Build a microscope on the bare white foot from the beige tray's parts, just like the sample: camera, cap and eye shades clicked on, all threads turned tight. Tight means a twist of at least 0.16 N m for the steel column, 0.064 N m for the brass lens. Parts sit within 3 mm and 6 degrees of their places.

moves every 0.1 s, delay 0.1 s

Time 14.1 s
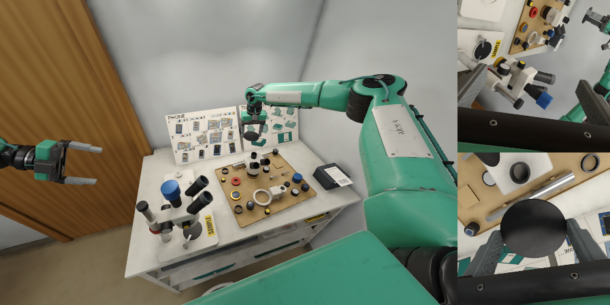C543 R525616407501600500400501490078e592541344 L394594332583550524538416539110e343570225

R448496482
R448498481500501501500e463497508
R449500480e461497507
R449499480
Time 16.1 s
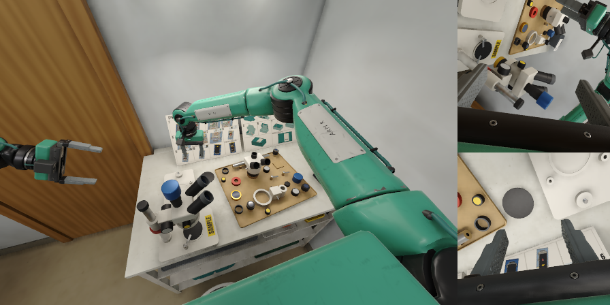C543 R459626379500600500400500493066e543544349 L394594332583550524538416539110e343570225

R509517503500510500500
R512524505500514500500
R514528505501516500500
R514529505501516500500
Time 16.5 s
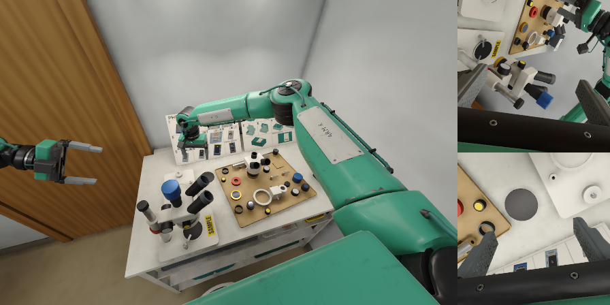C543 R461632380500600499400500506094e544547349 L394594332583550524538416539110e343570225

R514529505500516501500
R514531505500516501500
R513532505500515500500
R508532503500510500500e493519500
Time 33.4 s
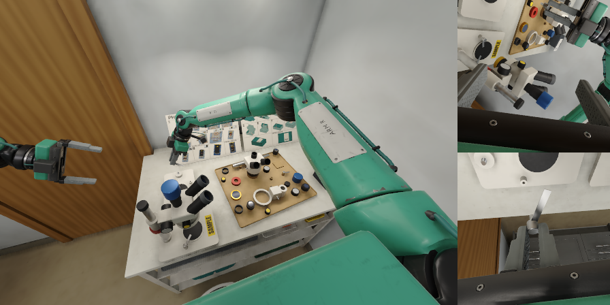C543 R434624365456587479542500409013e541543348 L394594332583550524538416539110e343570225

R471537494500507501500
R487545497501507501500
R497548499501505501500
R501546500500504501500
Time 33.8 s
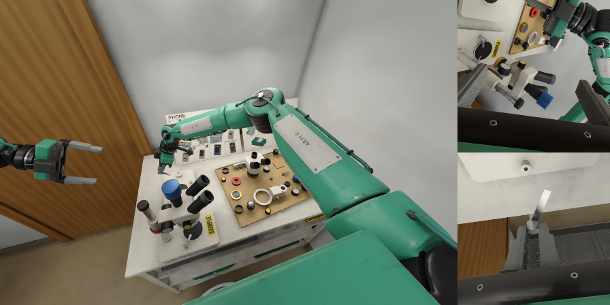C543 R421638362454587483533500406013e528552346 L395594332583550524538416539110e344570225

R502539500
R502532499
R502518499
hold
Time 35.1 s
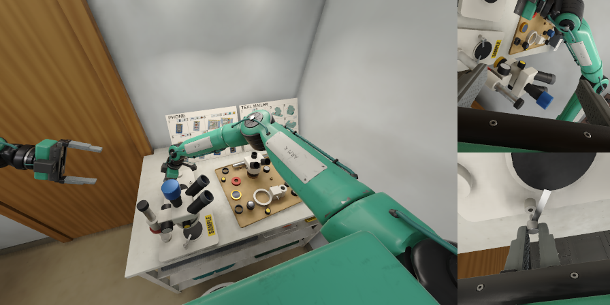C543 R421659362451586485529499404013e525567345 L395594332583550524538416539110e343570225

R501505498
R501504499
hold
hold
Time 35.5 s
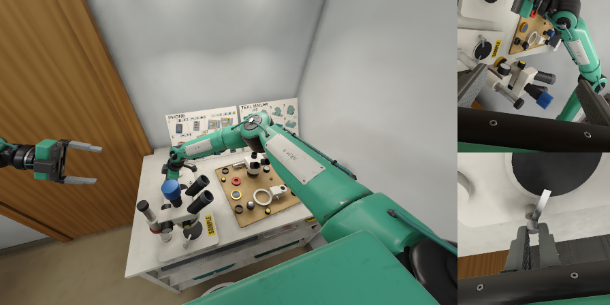C543 R420661363451586485529499404013e525569345 L395594332583550524538416539110e343570225

hold
hold
R502499499
hold
hold
R502499499
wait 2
R502501499
R502503499
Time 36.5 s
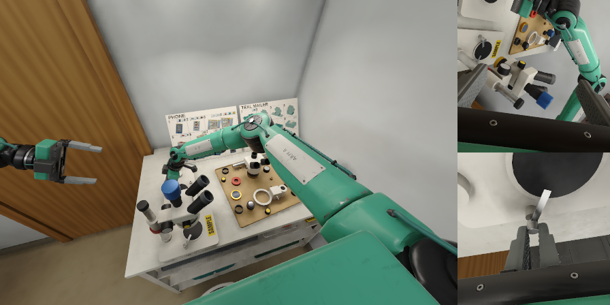C543 R421661363451586485529499404013e525569345 L395594332583550524538416539110e343570225

R502505499
R502505499
hold
hold
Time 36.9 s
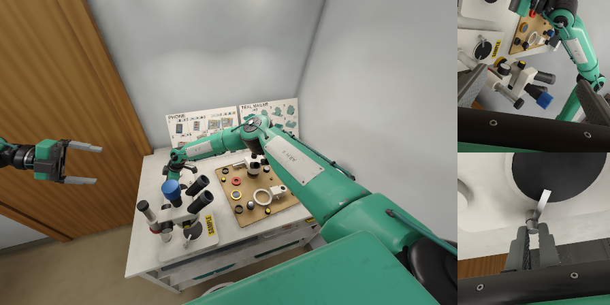C543 R421663363451586485529499404013e525570344 L395594332583550524538416539110e343570225

hold
R502500499500500500516
hold
hold
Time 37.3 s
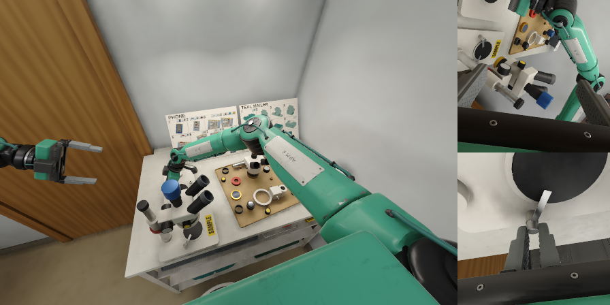C543 R421663363451586485529500404023e525570344 L395594332583550524538416539110e343570225

hold
R503495500
R507489501
R510484502
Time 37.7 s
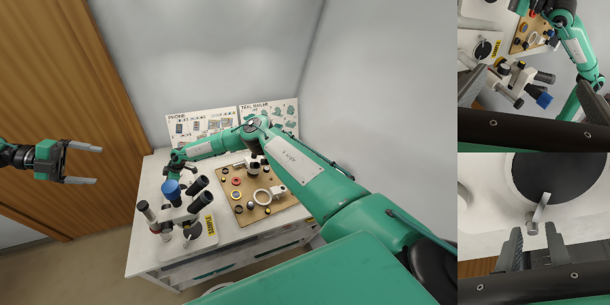C543 R421663363451586485529500404029e526569345 L395594332583550524538416539110e343570225

R510483502
R508487501
R504493500
hold
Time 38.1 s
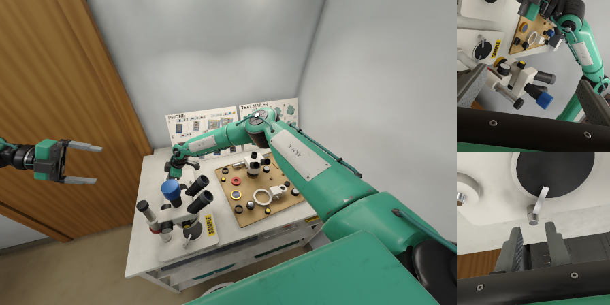C543 R424657364451586485529500404029e529565346 L395594332583550524538416539110e343570225

hold
R511489497501497499500
R522479495502494499500
R532476489504489498500
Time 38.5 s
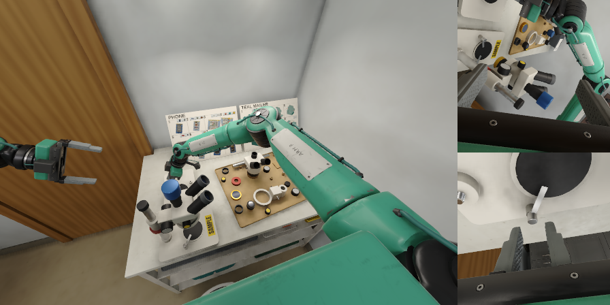C543 R426656363452586484531500405029e531563347 L395594332583549524538416539110e343570225

R537481481506485497500
R539483478507482497500
R539484478507482497500
R539484478507482497500
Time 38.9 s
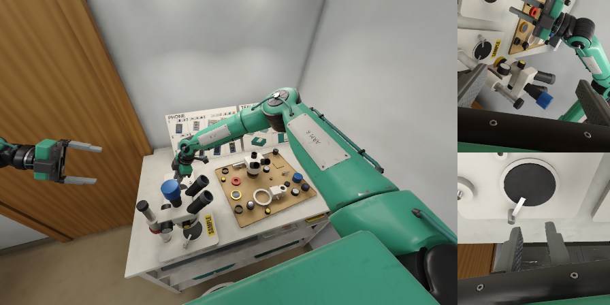C543 R440647357458589483549506413029e542551349 L395594332583550524538416539110e343570225

R540485479507482497500
R541486481507482497500
R541487484506482496500
R542489487505481496500
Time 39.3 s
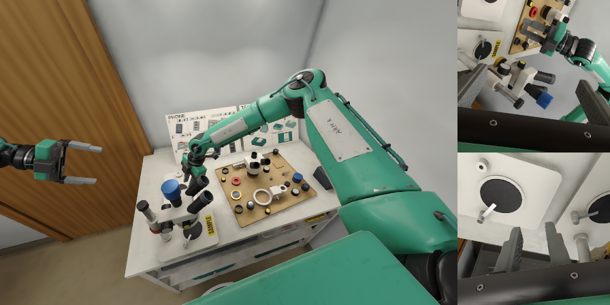C543 R457641349466592482570512430029e553539349 L394594332583549524538416539110e343570225

R543491490505481497500
R545492493504481497500
R545493496504481497500e534502498
R546496499503481497500e537508498
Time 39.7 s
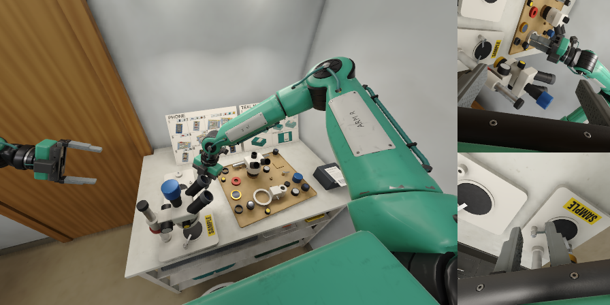C543 R475637345475595482587513453029e566534348 L394594332583549524538416539110e343570225

R547498502503481497500e536508496
R547499505502482496500e537512495
R548499506502481496500e538516494
R547499507502481497500
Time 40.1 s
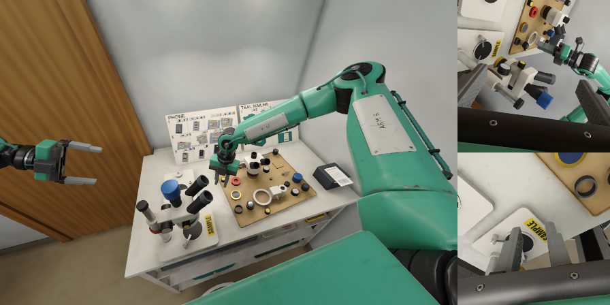C543 R494636346485597480597511479029e583537346 L394594332583550524538416539110e343570225

R548500507502481497500
R547500507502482496500e534511489
R548500507502481496500e534514488
R547500509501481497500e528509488
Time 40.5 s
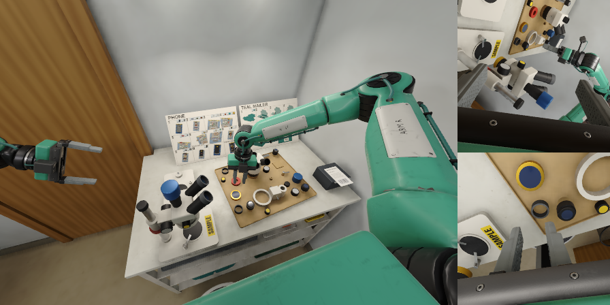C543 R517636350496598481599506511029e603543341 L394594332583550524538416539110e343570225

R545500511501481497500
R544502513501481497500e524512488
R542503515500481496500e520514490
R541505518499481496500
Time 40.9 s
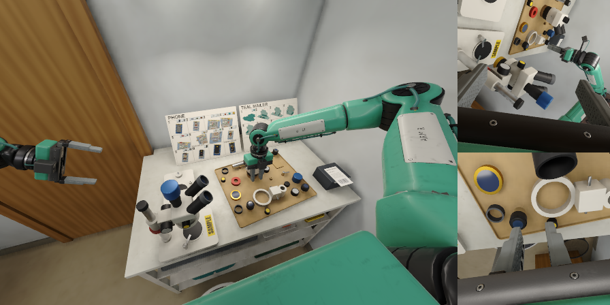C543 R533637354504598482593503535029e611545336 L394594332583550524538416539110e343570225

R538505521499481497500
R537507524499481497500
R535508526498481496500
R533509528498482496500e499511502
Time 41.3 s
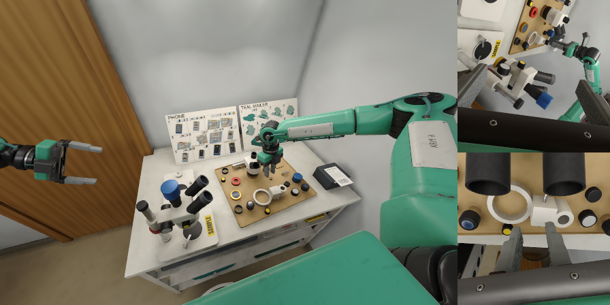C543 R549639364513598483580499560029e617548333 L394594332583550524538416539110e343570225

R531509531497482497500e498513503
R532510531497481497500
R531510532497481496500
R530512531497481496500
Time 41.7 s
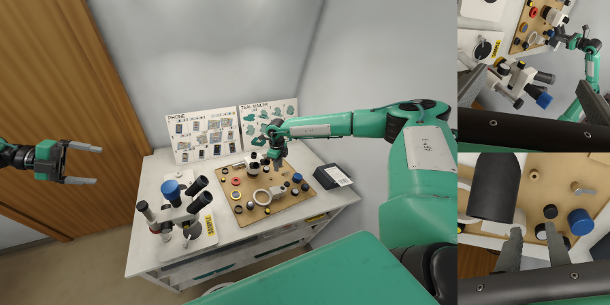C543 R563644377523596484560499580029e617552333 L394594332583550524538416539110e343570225

R529514530497482496500
R523521520498488498500
R515526510500493499500
R507518502
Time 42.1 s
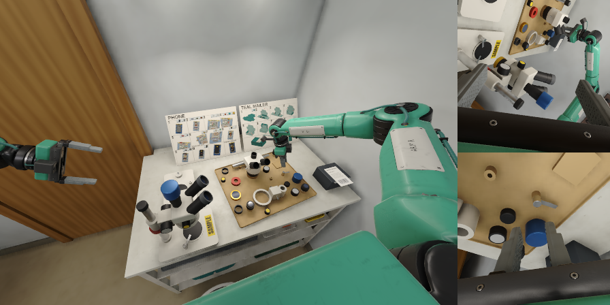C543 R575652390531594486539501592029e613558336 L394594332583550524538416539110e343570225

R502506500
R500499499500500500500
hold
hold
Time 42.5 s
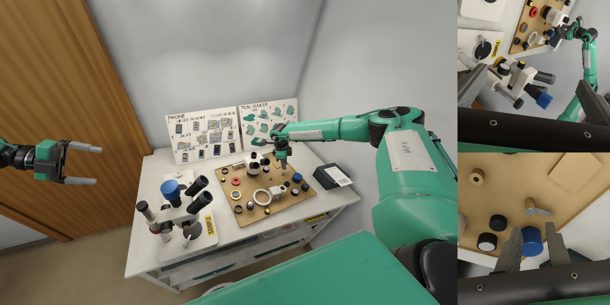C543 R576656391532594487538500593029e613558336 L394594332583550524539416539110e342570225

hold
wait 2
R499499499
hold
R500500499
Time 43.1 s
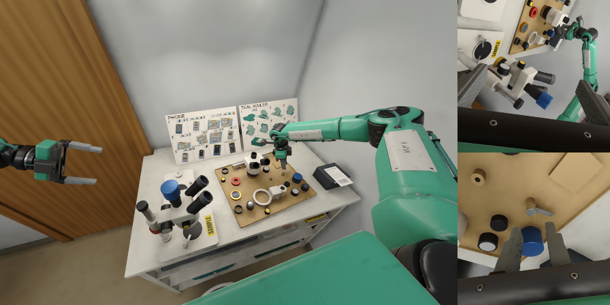C543 R576656391531594487538500593029e613558337 L394594332583550524538416539110e342570225

hold
hold
R502512497
R504524496e492509505
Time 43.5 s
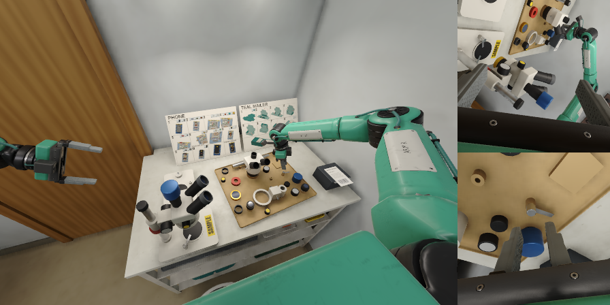C543 R576658390532594487538500593029e612559337 L394594332583550524538416539110e343570225

R504527497
R503521498
R503512498
hold
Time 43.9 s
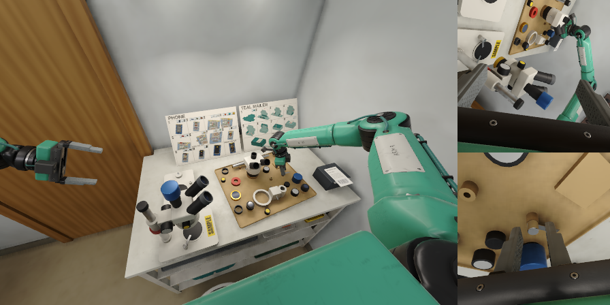C543 R577668389532594487538500593029e610563338 L394594332583550524538416539110e343570225

hold
R500499499500501500472
R500499499
hold
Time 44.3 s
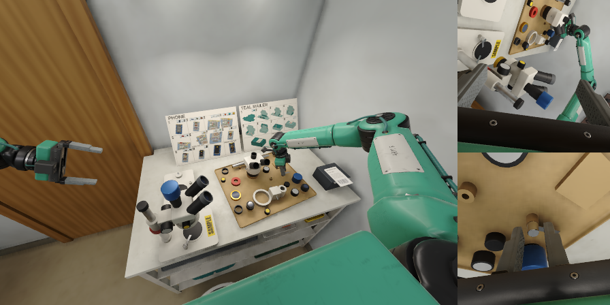C543 R577668390531594486538500592015e610563338 L394594332583550524538416539110e343570225

hold
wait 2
R499485499501500500500 Le500505502
R497470500501502500500
R489463502502508501500
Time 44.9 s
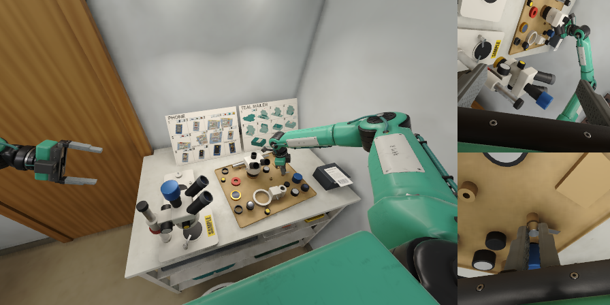C543 R577665389532594487538500592013e611562337 L394593332583550524538416539110e342570225

R480464505503514502500
R475468507504517502500
R474471508505518502500
R473472507505519502500e487487507
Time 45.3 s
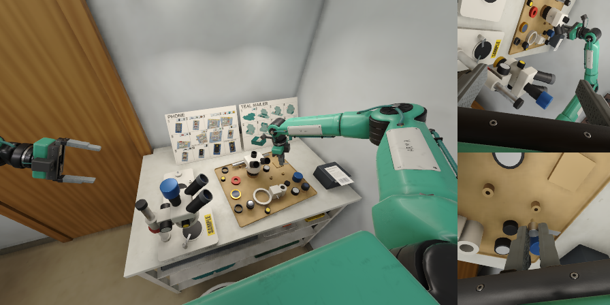C543 R570649392527595486554497584013e612556337 L394592332583550524538416539110e342569225

R474471507505519502500e488487506
R474471507505518502500
R474472506505518502500
R472474505504518503500
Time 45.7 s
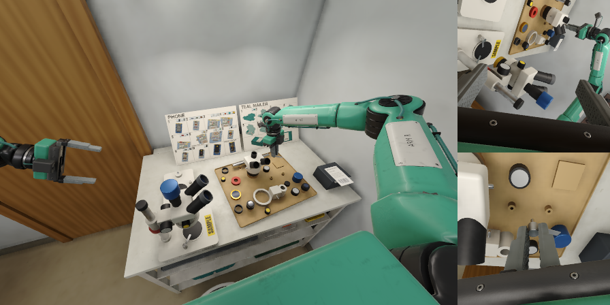C543 R558637395520597486575494566013e608551339 L394593332583550524538416539110e342569225

R471477505504519503500
R470479504504519502500
R469481503504519502500
R467484501503519502500
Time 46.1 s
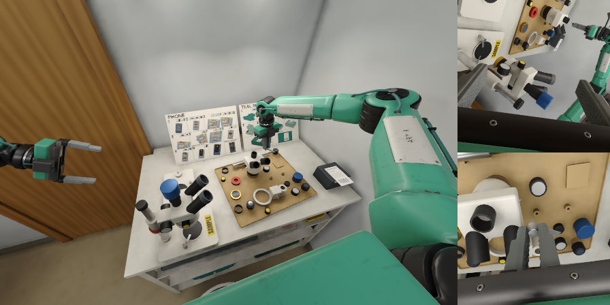C543 R546627397513598487591493542013e603548341 L394593332583550524538416539110e342569225

R467487499502518503500e480494508
R466489498502518503500
R464491498502519503500
R463495496501519503500
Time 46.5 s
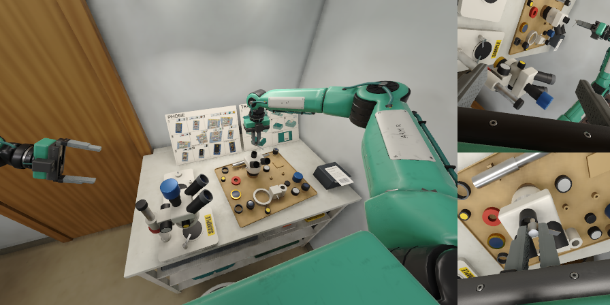C543 R531621397506599488599496515013e596545343 L394593332583550524538416539110e343569225

R462497495501519503500
R462498495501519503500
R461499494501519503500
R460500493501519503500
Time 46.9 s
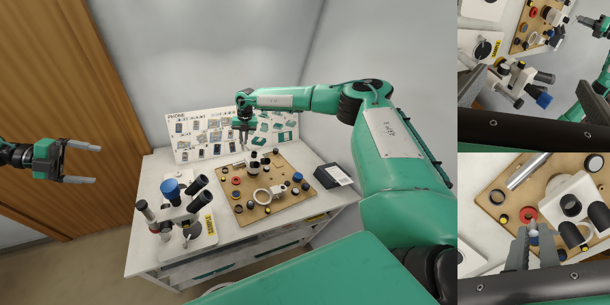C543 R515620396499599489599499487013e588545346 L394592332583550524538416539110e343569225

R461499493500519503500
R462500493500519504500e475499506
R463502493500519504500
R464504492500519503500
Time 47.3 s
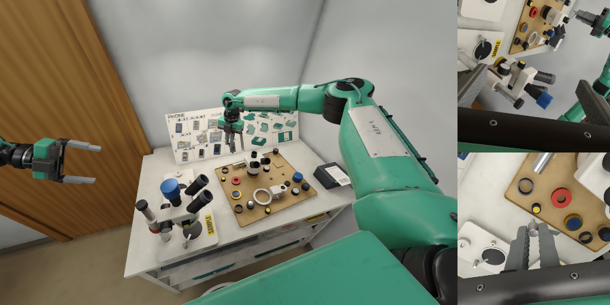C543 R498620393492599490591503459013e579544348 L394593332583550524538416539110e343569225

R465506491499519503500
R466508490499519503500
R467510489499519504500
R469513488499519504500
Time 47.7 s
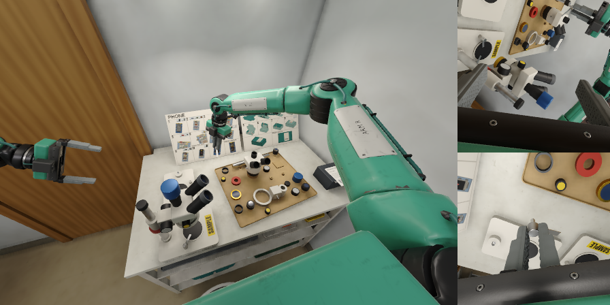C543 R482623389485599492576506435013e570545350 L394593332583550524538416539110e343569225

R471515487498518504500
R472518486497518504500
R473520485497519504500
R474521485497519504500
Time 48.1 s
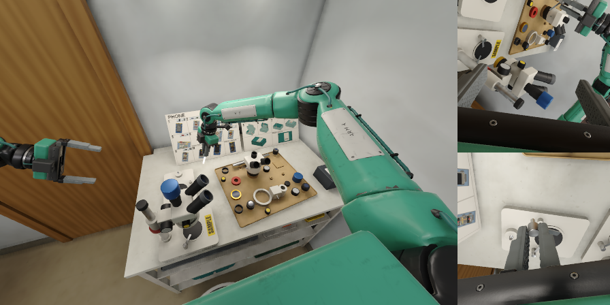C543 R469630384478597494555507417013e562549351 L394593332583550524538416539110e343569225

R475522483496518504500
R475523483496518504500
R476524483497518504500e478511500
R477526484497518504500e479511499
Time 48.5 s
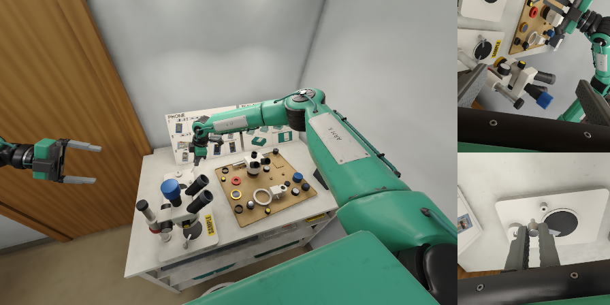C543 R458640377472596495530504405013e555553351 L394593332583550524538416539110e343569225

R478527485497517504500e478515499
R485529489498511503500e483519499
R494529494499505502500e486519499
R500518498e493512499
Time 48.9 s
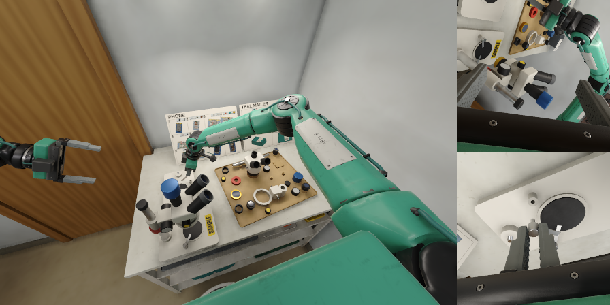C543 R449652371467594498507501400013e547558351 L394593332583550524538416539110e343569225

Re496507500
hold
R501499499
R501498500500500499500
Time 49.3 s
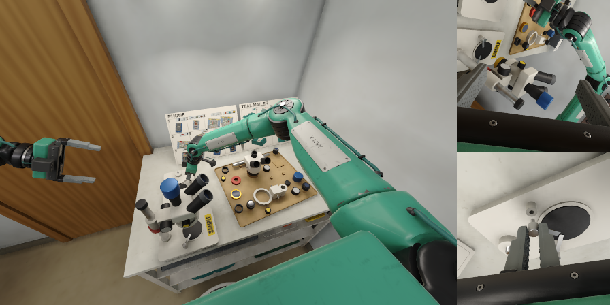C543 R448656371466594498506500400013e546560350 L394592332583550524538416539110e343569225

R502502499499501497500
R502504499499501495500
R502505499
R501504499
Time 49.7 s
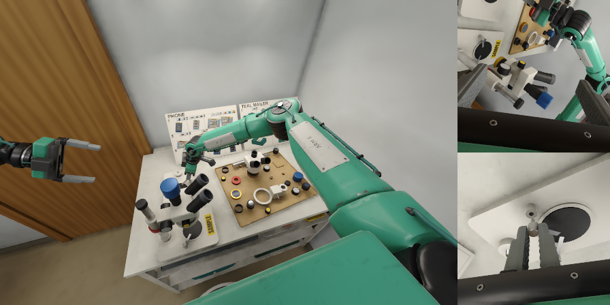C543 R448657371470595498505499400013e544560350 L394592332583550524538416539110e343569225

R501505499500500500500
R501505499
hold
hold
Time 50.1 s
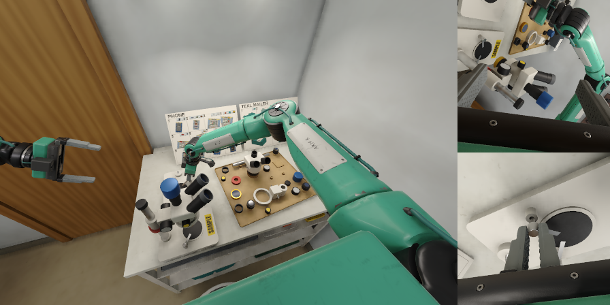C543 R448659371471596498505499400013e543561350 L394592332583550524538416539110e343569225

hold
R502501499
R502498499
hold
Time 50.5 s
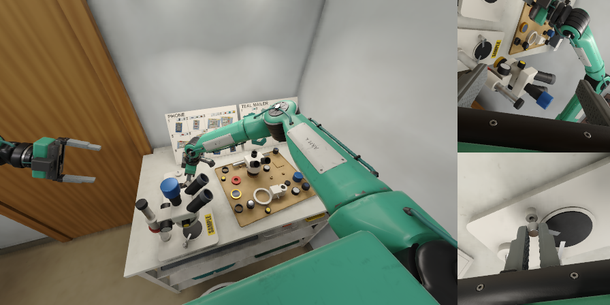C543 R448659371471596498505499400013e543561350 L394592332583550524538416539110e343569225

R502498500
hold
R502500500
R501502499
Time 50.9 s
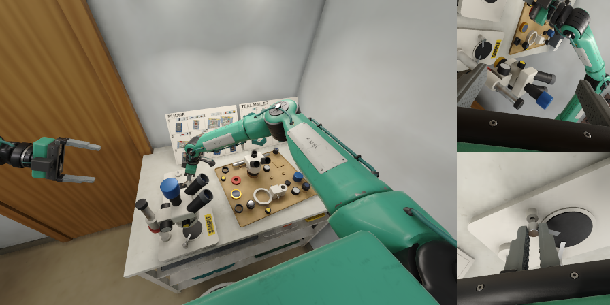C543 R448659371471596497505499400013e543561350 L394592332583550524538416539110e343569225

R501503499
R501502499
hold
hold
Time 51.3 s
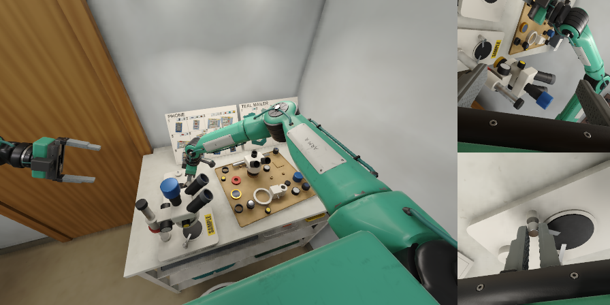C543 R449660371471596497505499400013e543562350 L394592332583550524538416539110e343569225

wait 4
R502499499
hold
hold
hold
R501501500
R501503500
R501505499
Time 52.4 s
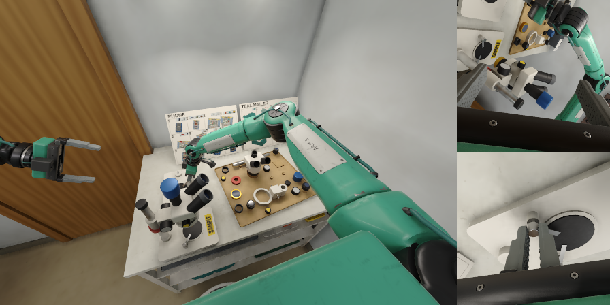C543 R449661371471596497505499400013e543562350 L394592332583550524538416539110e343569225

R501505499
hold
hold
hold
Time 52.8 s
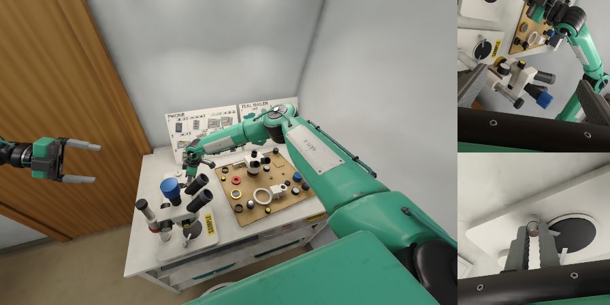C543 R448662372471596498505499400013e542563350 L394592332583550524538416539110e343569225

R501499500
hold
hold
hold
R501499499
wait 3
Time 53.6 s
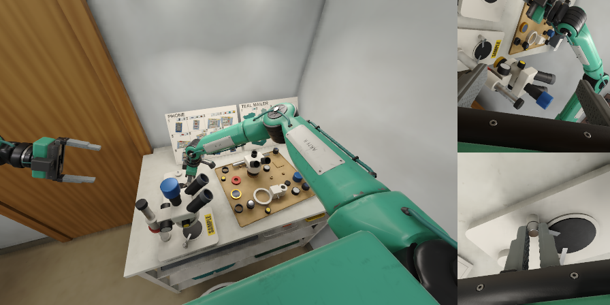C543 R449662371471596497505499400013e542563350 L394592332583550524538416539110e343569225

R501499499500500500516
hold
hold
hold
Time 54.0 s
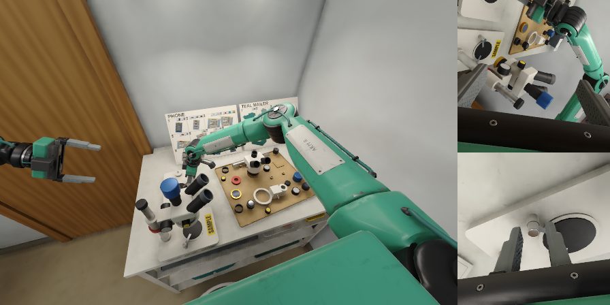C543 R449662371471596497505499400029e542563350 L394592332583550524538416539110e343569225

R502498499
R504492500
R506487500
R507483500
R506484499
